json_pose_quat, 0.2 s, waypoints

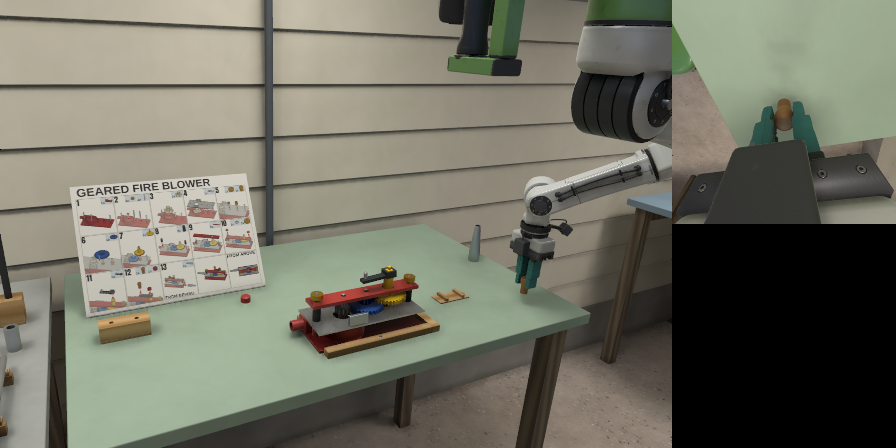R 654 -242 62, 0 0 -100, 100 -1 0, 22. Base. Camera -178 723 609, 84 -43 -33, -45 -89 4
{"arm": {"position": [0.654, -0.242, 0.062], "rotation": [0.001, 0.709, 0.705, 0.000], "gripper": 0.022}, "base": [0.000, 0.000, 0.000]}

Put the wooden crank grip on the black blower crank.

{"arm": {"position": [0.660, -0.191, 0.083], "rotation": [0.000, 0.709, 0.705, 0.000], "gripper": 0.011}}
